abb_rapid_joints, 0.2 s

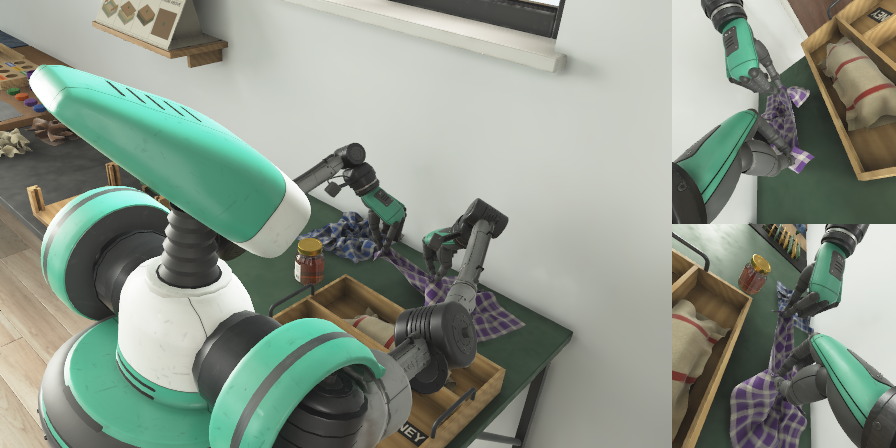R joints 78 -4 -37 35 61 -73 -55, 662 36 128, 8 -2 -100, 24 97 0, 0, tips 16 40 123, 17 54 124, 6 45 63, -10 43 56, -22 41 51. L joints 70 16 -21 46 61 -88 -70, 661 183 127, 7 1 -100, -24 97 0, 0, tips 15 -38 126, 16 -52 126, 6 -45 63, -10 -43 56, -22 -42 51. Torso joints 236. Base. Camera -265 -534 888, 62 59 -52, 70 -71 5
T_ROB_R: MoveAbsJ [77.8,-3.8,-37.4,34.9,61.1,-73.2,-55.4], vmax, fine, tool0;
T_ROB_R: g_MoveTo 0.0;
T_ROB_R: Set_thumb [15.9,40.2,122.8];
T_ROB_R: Set_index [17.0,54.5,123.7];
T_ROB_R: Set_middle [6.4,44.8,63.0];
T_ROB_R: Set_ring [-9.8,42.6,56.3];
T_ROB_R: Set_little [-22.0,41.5,50.7];
T_ROB_L: MoveAbsJ [69.8,16.2,-21.1,46.4,61.1,-88.4,-69.7], vmax, fine, tool0;
T_ROB_L: g_MoveTo 0.0;
T_ROB_L: Set_thumb [15.1,-38.2,125.6];
T_ROB_L: Set_index [16.5,-51.9,125.7];
T_ROB_L: Set_middle [6.1,-44.8,63.1];
T_ROB_L: Set_ring [-10.2,-43.1,56.0];
T_ROB_L: Set_little [-22.0,-41.9,50.9];
Set_torso [235.7];
Set_base [0.0,0.0,0.0];

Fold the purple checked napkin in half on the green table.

T_ROB_R: MoveAbsJ [77.8,-5.6,-33.9,31.6,58.2,-73.0,-57.5], vmax, fine, tool0;
T_ROB_R: Set_thumb [16.6,52.1,118.6];
T_ROB_R: Set_index [18.6,43.4,119.4];
T_ROB_R: Set_middle [6.4,44.1,63.6];
T_ROB_R: Set_ring [-9.9,42.7,56.2];
T_ROB_R: Set_little [-21.7,41.5,50.6];
T_ROB_L: MoveAbsJ [69.9,15.1,-20.0,44.3,59.7,-88.2,-70.8], vmax, fine, tool0;
T_ROB_L: g_MoveTo 0.4;
T_ROB_L: Set_thumb [17.0,-59.1,117.8];
T_ROB_L: Set_index [20.3,-33.6,118.0];
T_ROB_L: Set_middle [6.1,-44.9,63.1];
T_ROB_L: Set_ring [-10.6,-42.6,55.6];
T_ROB_L: Set_little [-21.3,-41.0,51.6];
Set_torso [238.3];
Set_base [0.1,-0.1,0.0];
